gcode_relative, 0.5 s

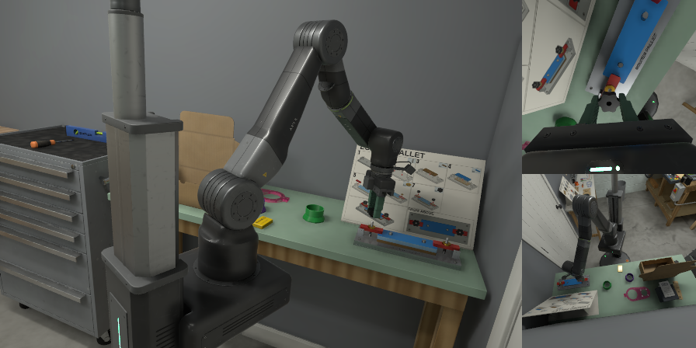R 553 -119 963, 0 0 -100, -61 -79 0, 36. Base. Camera -424 -579 1382, 68 67 -30, 72 -69 7

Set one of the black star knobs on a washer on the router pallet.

G91 G1 X-0.6 Y-1.7 Z-7.3 A0.1 B-0.1 C0.5 S25.8
